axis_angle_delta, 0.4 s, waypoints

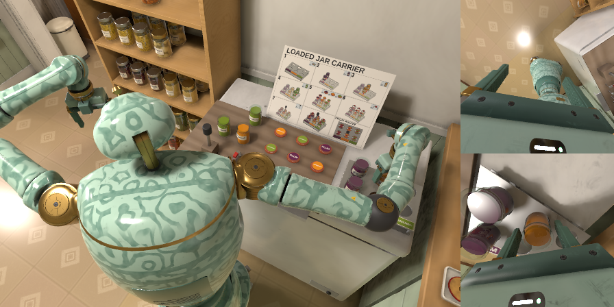R 150 -722 67, 0 0 -100, 13 -99 0, 68. L 419 218 248, 0 0 -100, 0 -100 0, 110. Base. Camera -327 -144 968, 60 -5 -80, -15 -99 -4

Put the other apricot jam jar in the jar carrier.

right position: 0.0 0.0 3.4; rotation: -0.36 -0.77 -0.52 0.1
left position: 0.0 0.0 0.0
base: 0.0 0.0 0.0
